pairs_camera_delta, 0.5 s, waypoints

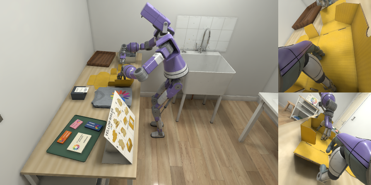R -184 -323 1983, -6 95 30, -9 30 -95, 25, tips 17 19 106, 17 75 107, 6 44 74, -10 40 66. L -172 -119 1782, -1 83 56, 54 48 -69, 89, tips 15 7 125, 21 -100 125, 4 -93 125, -12 -101 121. Base. Camera 1796, 3 -80 -60

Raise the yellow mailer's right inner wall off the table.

R: position x=+0 y=-2 z=+33 rotation rx=-5.8 ry=-0.4 rz=+0.2 grip=-1 thumb thumb_x=+1 thumb_y=+1 thumb_z=+0 index index_x=+0 index_y=-1 index_z=+0 middle middle_x=+0 middle_y=+0 middle_z=+0 ring ring_x=+0 ring_y=+0 ring_z=+0 | L: position x=+1 y=+8 z=+4 rotation rx=-1.3 ry=+0.2 rz=-1.9 grip=+7 thumb thumb_x=+0 thumb_y=+0 thumb_z=+0 index index_x=+0 index_y=+0 index_z=+0 middle middle_x=-2 middle_y=-22 middle_z=-1 ring ring_x=+0 ring_y=+0 ring_z=+0 | base forward=+0 left=+0 turn_left=+0.0
